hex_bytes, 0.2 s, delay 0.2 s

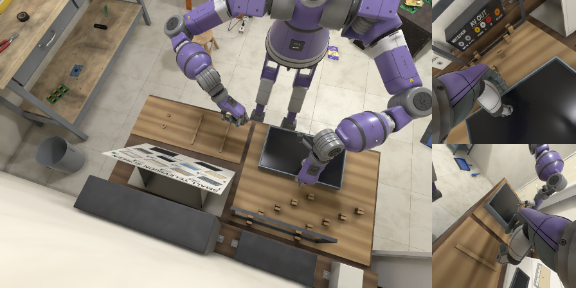R 13 887 452, -9 95 -30, 94 -1 -33, 17, tips 17 25 107, 17 69 108, 6 43 74, -10 40 66. L 269 934 263, 10 94 32, 33 -34 88, 40, tips 15 -19 124, 24 -74 125, 6 -74 126, -10 -41 65. Camera 1853, -6 92 38, 100 7 0

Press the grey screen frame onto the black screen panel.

800800800800800800D3780080080080080080080080080080080080080181D72E9847F87F6947800800800800800800800800800800800800
